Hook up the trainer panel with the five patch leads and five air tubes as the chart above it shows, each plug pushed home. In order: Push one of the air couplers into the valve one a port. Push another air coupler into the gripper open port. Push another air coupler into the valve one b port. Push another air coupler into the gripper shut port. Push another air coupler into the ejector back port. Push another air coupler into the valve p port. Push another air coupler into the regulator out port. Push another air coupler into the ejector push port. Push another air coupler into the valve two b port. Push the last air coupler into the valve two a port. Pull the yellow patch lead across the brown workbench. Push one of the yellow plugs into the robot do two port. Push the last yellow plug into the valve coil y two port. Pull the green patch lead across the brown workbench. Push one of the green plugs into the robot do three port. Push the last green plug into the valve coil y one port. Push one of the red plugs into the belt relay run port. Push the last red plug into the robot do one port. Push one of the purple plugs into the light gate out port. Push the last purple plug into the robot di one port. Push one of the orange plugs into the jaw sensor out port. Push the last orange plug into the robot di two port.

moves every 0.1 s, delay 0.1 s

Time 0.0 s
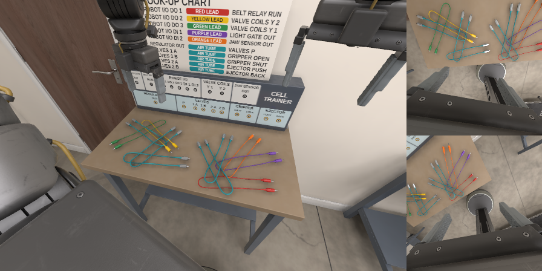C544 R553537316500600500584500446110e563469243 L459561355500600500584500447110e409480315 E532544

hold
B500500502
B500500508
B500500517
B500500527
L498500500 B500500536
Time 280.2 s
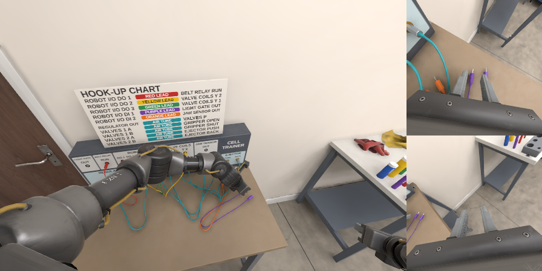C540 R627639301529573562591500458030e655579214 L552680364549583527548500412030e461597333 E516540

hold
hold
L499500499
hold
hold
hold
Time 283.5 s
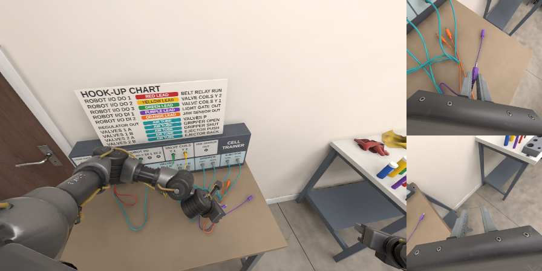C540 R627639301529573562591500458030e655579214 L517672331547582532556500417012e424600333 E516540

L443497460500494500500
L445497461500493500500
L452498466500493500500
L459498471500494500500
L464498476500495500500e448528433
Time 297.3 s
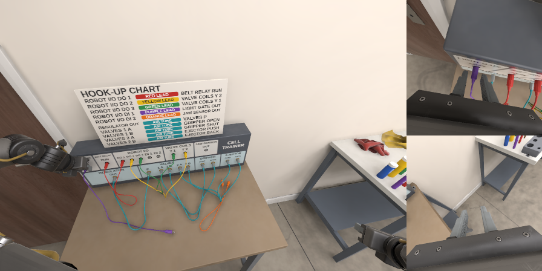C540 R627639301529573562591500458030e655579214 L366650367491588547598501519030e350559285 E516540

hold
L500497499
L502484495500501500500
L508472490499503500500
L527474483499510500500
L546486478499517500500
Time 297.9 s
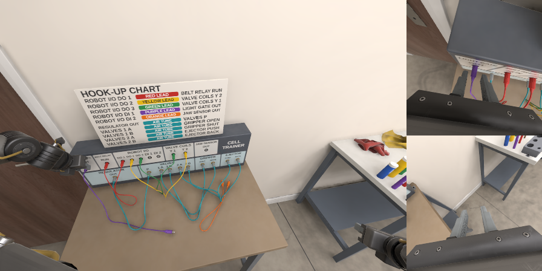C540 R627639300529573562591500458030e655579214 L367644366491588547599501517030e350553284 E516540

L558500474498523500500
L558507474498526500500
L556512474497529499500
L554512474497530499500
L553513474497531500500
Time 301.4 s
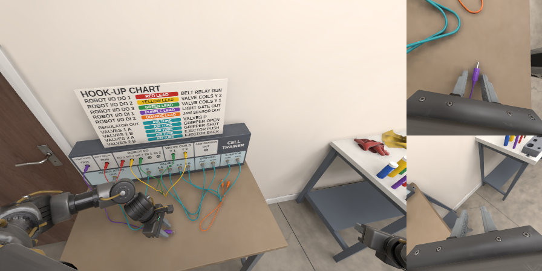C540 R627639301529573562591500458030e655579214 L461692318534594496491499400030e382613299 E516540

L499500500500500500470
hold
hold
hold
hold
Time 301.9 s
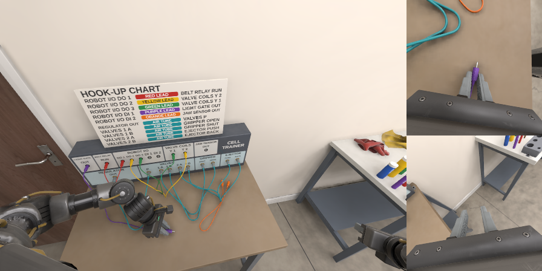C540 R627639301529573562591500458030e655579214 L461692318534594497491500400012e381613299 E516540

hold
L500498500
L500485503
L498469506500499500500
L497453510500496500500
L496445511500493500500
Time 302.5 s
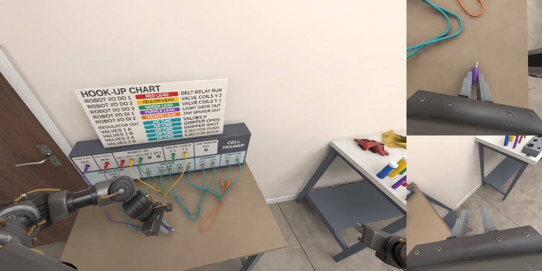C540 R627639301529573562591500458030e655579214 L461687319534594497492500400012e381610300 E516540

L496442512500488500500e490466521
L495443513500484500500e489458524
L494447516499479499500e490454523
L493454520499475499500e491457519
L491465526499473499500e494466513
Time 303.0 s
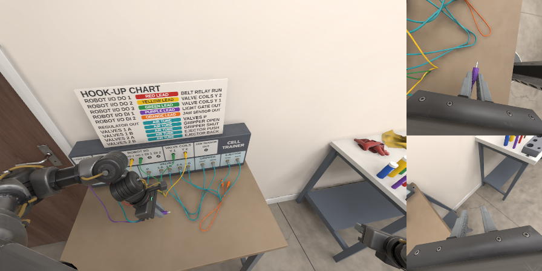C540 R627639301529573562591500458030e655579214 L459661325534594505513501401012e376594310 E516540

L489474530500472500500e496474510
L487481532500471500500e497478508
L487486531500471500500e499484507
L487489531501471500500e501484508
L487490530501471500500e503482510
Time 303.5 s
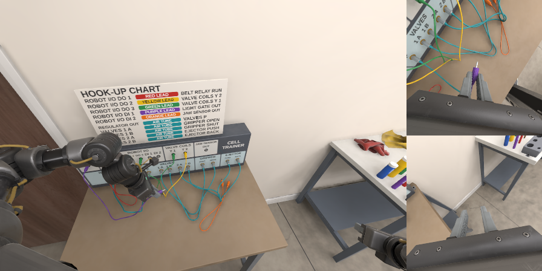C540 R627639301529573562591500458030e655579214 L453649338529594520556500417012e374581315 E516540

L487490529501470500500e505478513
L488490527500470499500e508478514
L488491527500470500500e511477517
L488491527500470500500e513479517
L487491527501470500500e515477517
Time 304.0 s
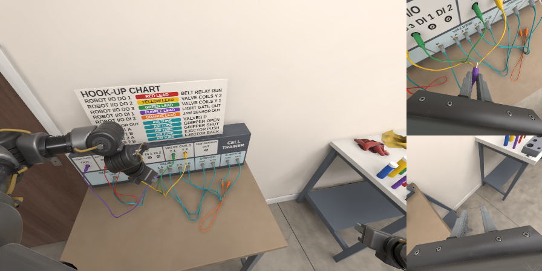C540 R627639301529573562591500458030e655579214 L447644352517593532588499453012e377571320 E516540

L487492527501470500500e516476517
L486494528501471500500e518477516
L487498529500472500500e519477517
L488508529500475500500e518485515
L490518527500480501500
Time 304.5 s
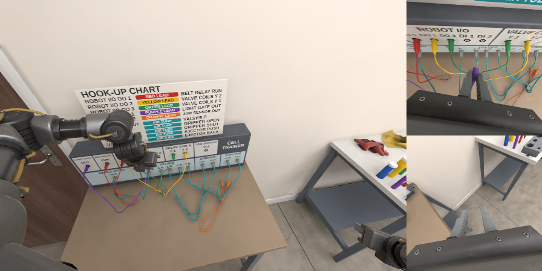C540 R627639301529573562591500458030e655579214 L441641365501593537600499500012e384561328 E516540

L493523520500489501500
L496523513
L497515507
hold
hold
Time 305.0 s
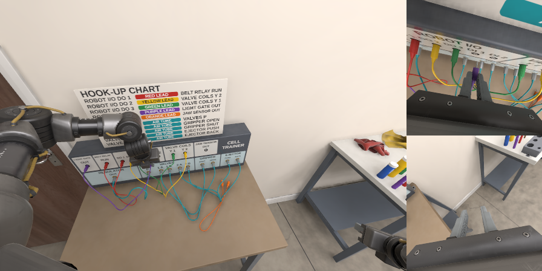C540 R627639300529573562591500458030e655579214 L438650374493593536598500518012e389563331 E516540

hold
hold
L496501504501500500500
L492502508
L492502510
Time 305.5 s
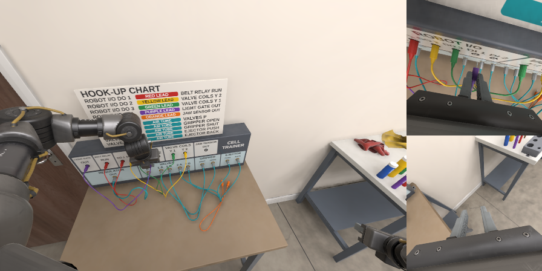C540 R627639301529573562591500458030e655579214 L438650375493593536598500518012e389563331 E516540

L495501509
L497500510
L498500511
L498500511501499500500
hold
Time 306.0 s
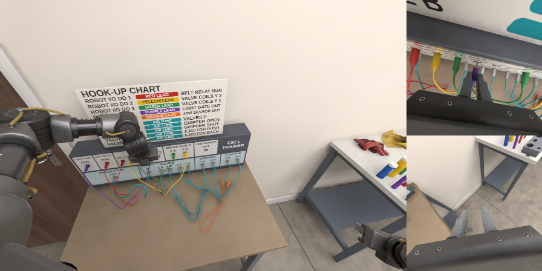C540 R627639301529573562591500458030e655579215 L435650379493593537598500518012e388563332 E516540

hold
hold
hold
L499502507
L498502511
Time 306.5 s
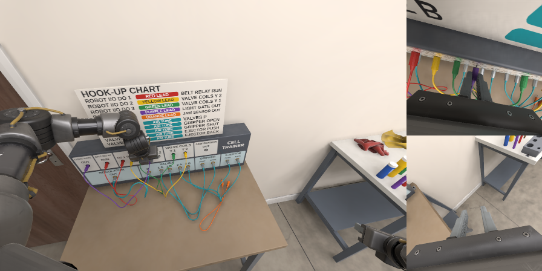C540 R627639301529573562591500458030e655579215 L435651380493593537598500518012e388563331 E516540

L498502513
L498502514
hold
hold
L499502507
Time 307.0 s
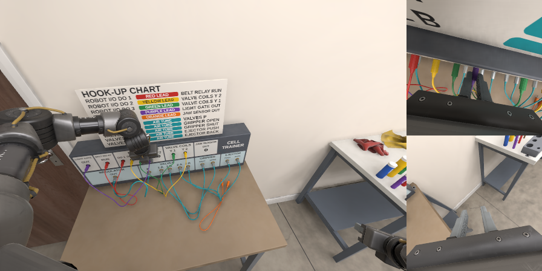C540 R627639301529573562591500458030e655579216 L435650382493593536598500518012e389564333 E516540

L500502504
L500502503
hold
hold
L500500501500500500500
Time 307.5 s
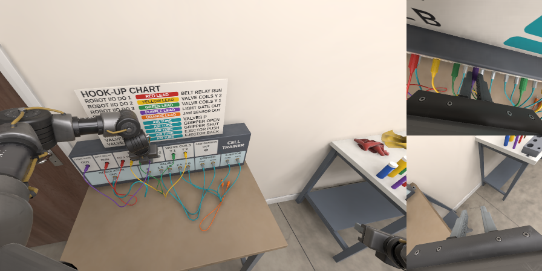C540 R627639301529573562591500458030e655579214 L435650381493593537598500519012e389563331 E516540

hold
hold
hold
L500500500
hold
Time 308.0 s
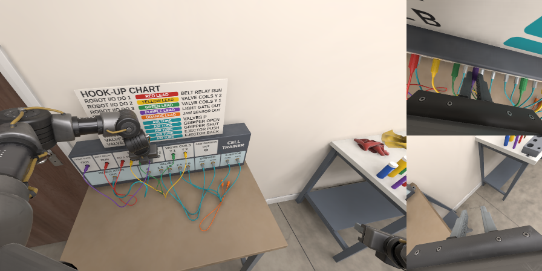C540 R627639301529573562591500458030e655579214 L435650381493593536598500519012e389563331 E516540

hold
hold
L500500500500500500518
hold
hold
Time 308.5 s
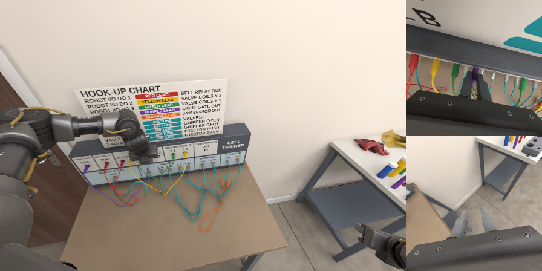C540 R627639301529573562591500458030e655579214 L435650381493593536598500519012e389563331 E516540

hold
hold
L501493497501502500500
L502484492501504500500
L505477488501512500500
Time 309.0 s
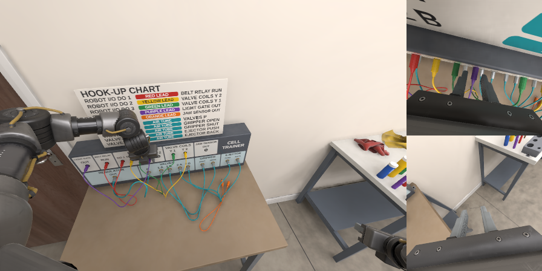C540 R627639300529573562591500458030e655579214 L435649380494593537599500517030e388563331 E516540

L508477484500522500500
L512483476500528500500
L516492464500527500500
L517500458500520500500
L517503459499513500500
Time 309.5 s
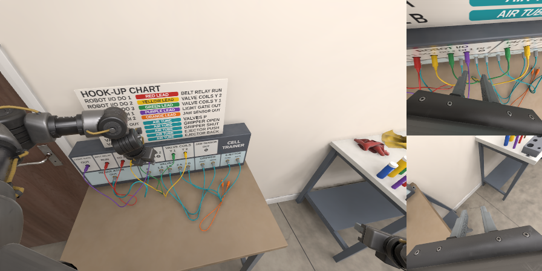C540 R627639301529573562591500458030e655579214 L440641369507592538598500482030e381560326 E516540

L512503470e500498501
L507502484e501499502
L502501496500500500500e500500501
Le500502500
hold
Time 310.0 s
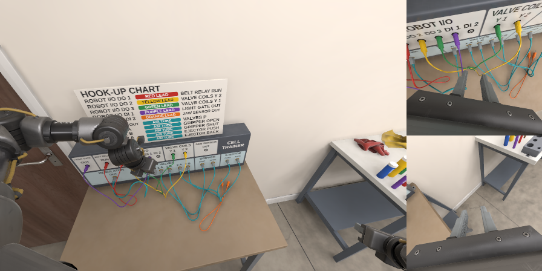C540 R627639301529573562591500458030e655579214 L444642359510593537597500474030e380560325 E516540

hold
hold
Le498506499
Le497514497
L500500500e496519496
